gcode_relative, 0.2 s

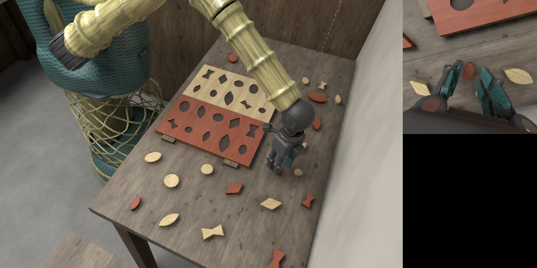R 884 -230 44, 0 0 -100, 47 88 0, 41. Base. Camera 906 -813 852, -29 55 -78, 88 47 0

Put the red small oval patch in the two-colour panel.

G91 G1 X-1.5 Y-1.7 Z-3.6 A0.0 B0.0 C0.7 S41.4
